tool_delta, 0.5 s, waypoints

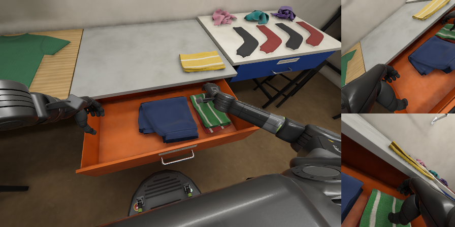R 220 572 483, -3 94 34, -2 -34 94, 62, tips 15 8 124, 21 85 125, 4 85 125, -13 86 122, -28 87 109. L -242 387 199, 13 98 -14, 5 -15 -99, 61, tips 15 -9 124, 21 -85 125, 4 -85 125, -12 -85 121, -28 -87 109. Base. Head -14 52. Camera 650, 3 85 52, 100 -3 0

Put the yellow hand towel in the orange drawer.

R494474423517508469499t500500500i500500501m500500500r500500500l500500500 L500500500500500500499t500500500m500500500l500500500 B500500500
